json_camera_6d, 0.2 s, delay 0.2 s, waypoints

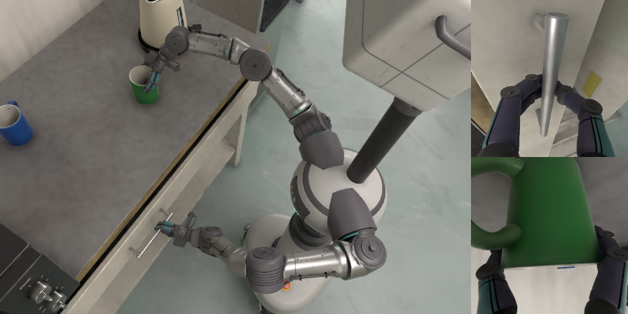R -271 -231 1168, -67 53 52, 31 84 -45, 73, tips 0 -42 98, 8 42 97, -8 43 97. L -222 207 1147, -91 -12 39, 24 63 74, 0, tips 0 5 95, 8 -3 95, -8 -6 96. Camera 1856, 7 -49 -87
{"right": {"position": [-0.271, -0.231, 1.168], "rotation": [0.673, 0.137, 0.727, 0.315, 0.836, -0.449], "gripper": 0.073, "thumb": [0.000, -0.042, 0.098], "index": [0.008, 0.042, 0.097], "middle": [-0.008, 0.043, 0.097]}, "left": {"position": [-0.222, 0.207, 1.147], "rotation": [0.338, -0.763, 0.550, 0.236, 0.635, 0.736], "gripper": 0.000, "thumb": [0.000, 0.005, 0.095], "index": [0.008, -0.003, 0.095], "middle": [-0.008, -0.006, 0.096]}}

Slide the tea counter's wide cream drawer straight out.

{"right": {"position": [-0.256, -0.231, 1.122], "rotation": [0.643, 0.075, 0.762, 0.409, 0.808, -0.424], "gripper": 0.058, "thumb": [0.000, -0.014, 0.098], "index": [0.008, 0.011, 0.097], "middle": [-0.008, 0.019, 0.100]}, "left": {"position": [-0.192, 0.223, 1.139], "rotation": [0.336, -0.764, 0.550, 0.236, 0.634, 0.737], "gripper": 0.000, "thumb": [0.000, -0.017, 0.077], "index": [0.008, 0.014, 0.085], "middle": [-0.008, 0.013, 0.085]}}
